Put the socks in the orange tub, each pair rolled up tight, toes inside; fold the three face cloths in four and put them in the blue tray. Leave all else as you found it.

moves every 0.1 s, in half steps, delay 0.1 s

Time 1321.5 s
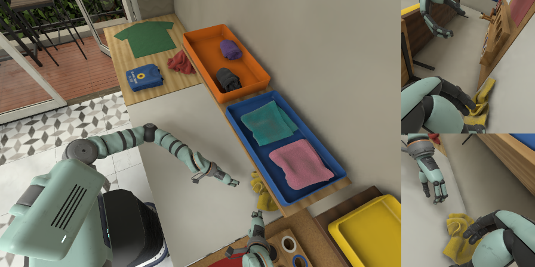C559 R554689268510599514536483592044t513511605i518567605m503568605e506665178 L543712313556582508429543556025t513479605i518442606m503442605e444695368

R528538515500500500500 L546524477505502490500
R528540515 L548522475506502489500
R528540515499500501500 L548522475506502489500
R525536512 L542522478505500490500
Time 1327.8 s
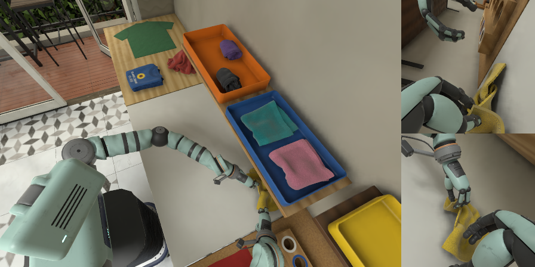C559 R564703273508599513536484592044t513511605i518567605m503568605e509674188 L565714313556581515430536562000t514466604i520452605m503454604e460680355

L487488506m501505498e501480507
hold
hold
hold
hold
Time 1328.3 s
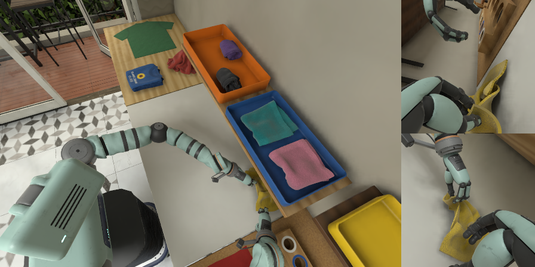C559 R564703273508599513536485592044t513511605i518567605m503568605e509673188 L563712315553583516429534562000t514466604i520452605m504453604e459677358

hold
L499496501
hold
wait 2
R504504510501512501500
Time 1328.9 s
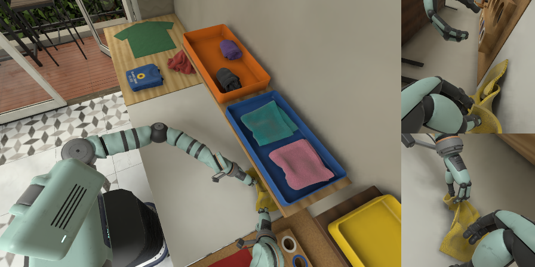C559 R564703273509599513536484592044t513511605i518567605m503568605e509673188 L564712315553583516429534562000t514466604i520452605m504453604e459677358

R512512522501526504500
R513516526500530506500t500501500 L496496501
R511516527501530504500t500500499
R511514527501530504500t500501500m500499500
